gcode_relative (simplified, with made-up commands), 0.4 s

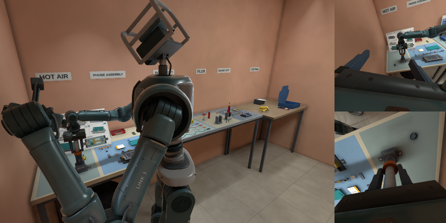R 521 -225 137, 0 0 -100, 93 36 0, 41. L 422 175 474, 44 -86 -25, -85 -31 -43, 110. Base. Camera 92 691 637, -11 -95 -29, -99 12 0

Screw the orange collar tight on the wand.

T1 G91 G1 X0.0 Y0.1 Z0.0 A-0.1 B-0.2 C-25.0 S55.6
